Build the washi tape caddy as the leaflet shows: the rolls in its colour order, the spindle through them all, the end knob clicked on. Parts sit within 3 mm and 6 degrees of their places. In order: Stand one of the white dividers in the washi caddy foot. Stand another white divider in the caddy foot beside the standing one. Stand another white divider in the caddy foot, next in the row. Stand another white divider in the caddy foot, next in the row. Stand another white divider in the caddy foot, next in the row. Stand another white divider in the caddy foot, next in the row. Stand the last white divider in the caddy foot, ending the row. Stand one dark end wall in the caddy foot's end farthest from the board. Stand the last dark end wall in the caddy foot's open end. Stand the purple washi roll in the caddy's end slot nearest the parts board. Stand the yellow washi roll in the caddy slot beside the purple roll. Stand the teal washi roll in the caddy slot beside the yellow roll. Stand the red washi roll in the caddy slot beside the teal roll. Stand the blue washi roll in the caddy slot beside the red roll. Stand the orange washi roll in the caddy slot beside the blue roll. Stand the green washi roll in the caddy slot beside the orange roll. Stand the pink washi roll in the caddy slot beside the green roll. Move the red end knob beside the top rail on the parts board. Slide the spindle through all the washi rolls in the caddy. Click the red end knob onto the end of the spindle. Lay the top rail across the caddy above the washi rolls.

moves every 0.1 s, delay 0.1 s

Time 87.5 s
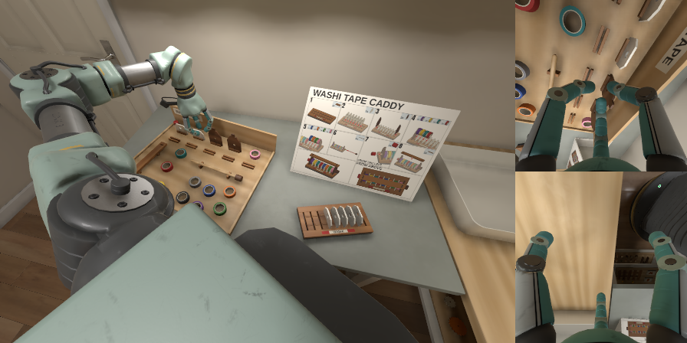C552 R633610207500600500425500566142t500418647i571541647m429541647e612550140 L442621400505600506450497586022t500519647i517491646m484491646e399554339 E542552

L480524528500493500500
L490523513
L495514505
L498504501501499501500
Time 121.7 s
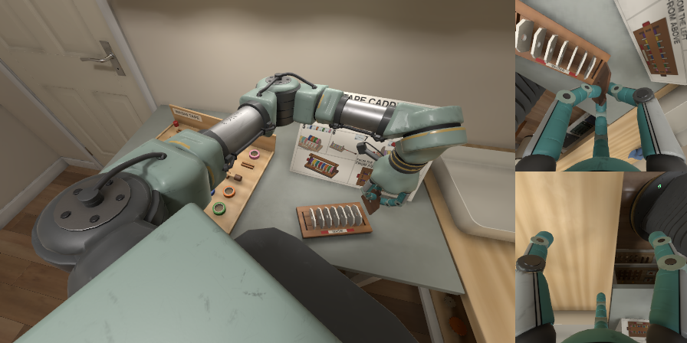C552 R632611207500600500425500566142t500418647i571541647m429541647e611550140 L577614319512599509542487590010t500515646i506496645m486492647e508562348 E542552

L500520499
hold
hold
hold
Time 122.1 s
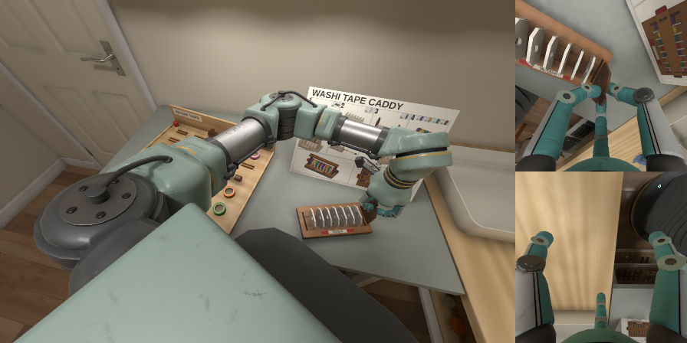C552 R632611207500600500425500566142t500418647i571541647m429541647e611550140 L579624318513599508544487589010t500515646i506496645m486492647e509569346 E542552

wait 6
L498498500
hold
hold
L497499501
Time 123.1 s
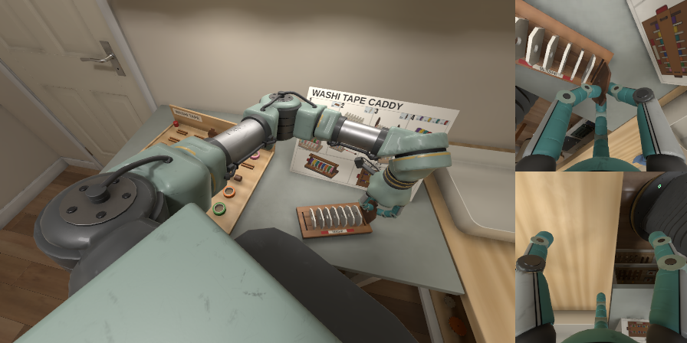C552 R632611207500600500425500566142t500418647i571541647m429541647e611550140 L579624318513599508544487589010t500515646i506496645m486492647e509570346 E542552

L495501501
L494502501
L495503500
L497503500
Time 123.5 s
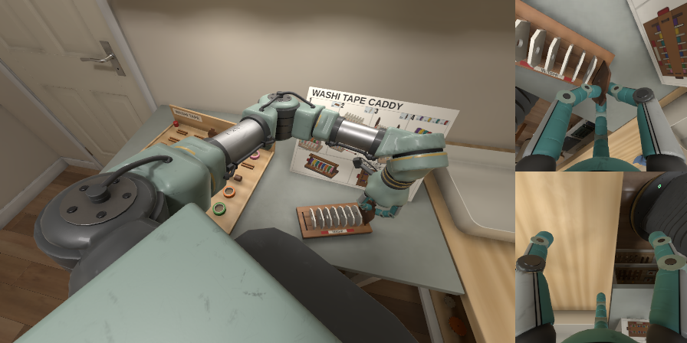C552 R632611207500600500425500566142t500418647i571541647m429541647e611550140 L578624318513599508544487589010t500515646i506496645m486492647e508570347 E542552

L498503500
L499502500
L499502500
L499502500e502496500
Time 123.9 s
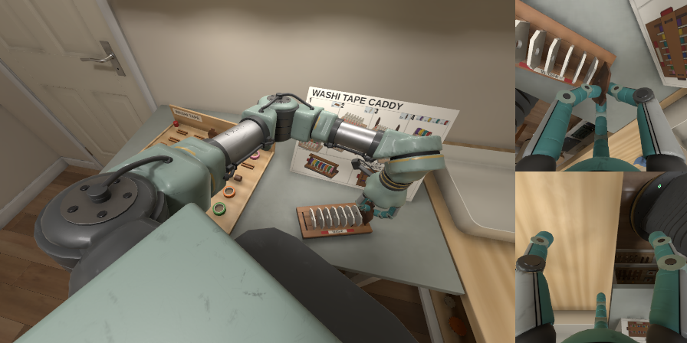C552 R632611207500600500425500566142t500418647i571541647m429541647e611550140 L578625318513599508544487589010t500515646i506496645m486492647e508571347 E542552

Le502495500
L499502500498500500500
L499503501497500501500
L499504502495500502500
